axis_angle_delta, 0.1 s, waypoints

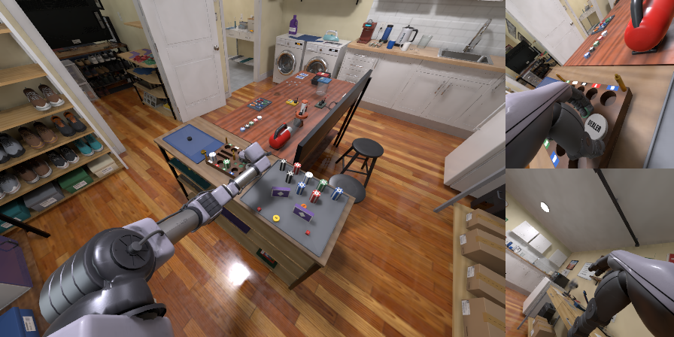R 318 -250 189, 88 0 -47, 47 0 88, 96, tips 15 -12 123, 26 105 124, 5 106 125, -16 106 122, -40 102 103. L 521 640 56, 0 0 -100, -17 -99 0, 55, tips 15 -12 124, 24 -81 125, 5 -82 126, -11 -40 62, -27 -39 55. Base. Head 59 48. Camera 200 68 759, 34 57 -75, 86 -51 0

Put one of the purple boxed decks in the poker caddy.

right position: 0.0 0.0 0.0; rotation: 0.31 0.68 -0.67 0.5; index: 0.0 0.0 0.0; ring: 0.0 0.0 0.0
left position: 0.0 0.0 0.8; rotation: 0.00 -0.06 1.00 0.5; gripper: 5.5; thumb: 0.0 0.0 0.0; index: 0.0 0.0 0.0; middle: 0.0 0.0 0.0; ring: 0.0 0.0 0.4; little: 0.0 0.1 0.4
base: 0.0 0.0 0.0
head: -0.2 0.0
